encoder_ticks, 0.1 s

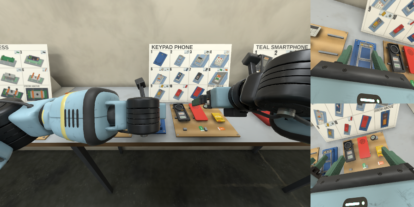R joints 116 42 -51 131 -128 108 67, 551 -194 114, 75 0 -66, 0 -100 0, 110. L joints 129 19 -85 114 -143 96 89, 599 22 50, 82 -1 -58, -1 -100 1, 59. Torso joints 209. Base. Head 0 35. Camera 263 -1 316, 82 0 -58, 0 -100 0
3367,2530,1465,3536,586,3272,2809,110,3517,2265,1081,3341,425,3138,3061,59,209,0,0,2048,2048,2449

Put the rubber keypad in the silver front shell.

3365,2531,1464,3536,585,3271,2809,110,3521,2347,1086,3363,435,3097,3027,59,210,0,0,2048,2047,2450
